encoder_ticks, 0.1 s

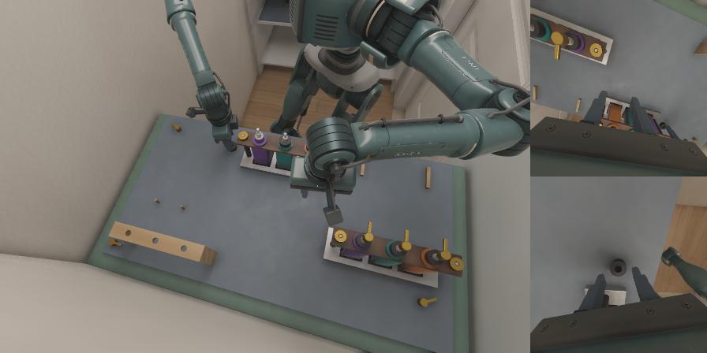R joints 103 6 -121 84 -72 63 107, 462 2 59, 0 0 -100, -61 -79 0, 47. L joints 116 66 -103 99 102 -99 -105, 439 359 244, 0 0 -100, 66 -75 0, 41. Torso joints 426. Base. Camera 608 463 783, -19 -36 -91, -77 64 -9
3218,2119,670,3008,1227,2759,3271,47,3372,2798,873,3179,3211,920,849,41,426,0,0,2048

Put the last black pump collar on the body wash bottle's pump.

3197,2104,643,2992,1222,2729,3269,47,3370,2799,872,3181,3210,922,849,41,428,0,0,2048
